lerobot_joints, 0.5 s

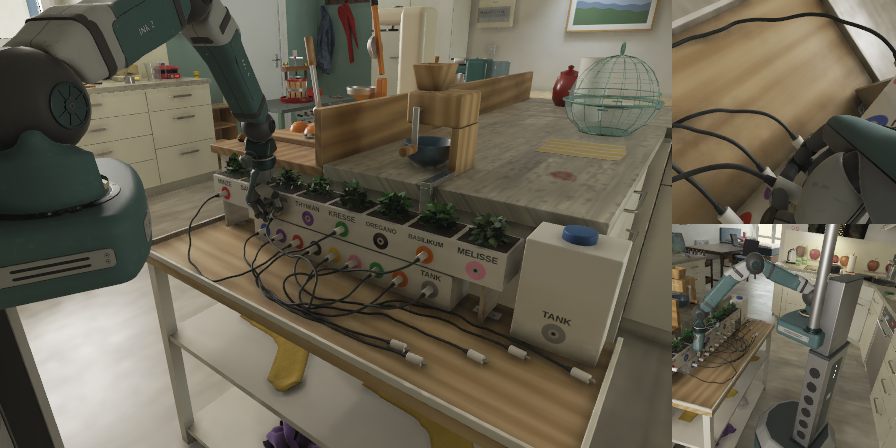R joints -49 60 81 32 -72, 453 408 92, 37 -45 -81, -37 73 -57, 2, tips 19 34 106, 18 57 108, 7 45 62. Torso joints 664. Base. Camera 143 -571 504, 40 83 -39, 90 -44 -1
{"j1.pos": -48.9, "j2.pos": 60.3, "j3.pos": 81.2, "j4.pos": 32.0, "j5.pos": -72.2, "grip.pos": 2, "thumb_x.pos": 18.6, "thumb_y.pos": 34.2, "thumb_z.pos": 105.9, "index_x.pos": 18.4, "index_y.pos": 57.3, "index_z.pos": 107.5, "middle_x.pos": 6.7, "middle_y.pos": 45.1, "middle_z.pos": 61.6, "t1.pos": 663.8, "forward.pos": 0.0, "left.pos": 0.0, "turn_left.pos": 0.0}

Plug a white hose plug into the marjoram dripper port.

{"j1.pos": -48.6, "j2.pos": 60.8, "j3.pos": 80.2, "j4.pos": 32.6, "j5.pos": -72.5, "grip.pos": 0, "thumb_x.pos": 20.8, "thumb_y.pos": 54.1, "thumb_z.pos": 93.5, "index_x.pos": 23.0, "index_y.pos": 37.8, "index_z.pos": 94.5, "middle_x.pos": 6.7, "middle_y.pos": 45.1, "middle_z.pos": 62.2, "t1.pos": 663.8, "forward.pos": 0.1, "left.pos": 0.0, "turn_left.pos": 0.0}
